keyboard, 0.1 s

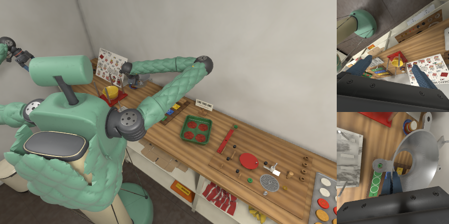R -260 816 1156, 9 89 45, 15 -46 88, 4. L -973 675 1157, 42 90 5, -12 0 99, 110. Base. Camera 1098, -1 70 71, 100 1 0

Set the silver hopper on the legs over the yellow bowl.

R> a22 r3 w8 q3 x4
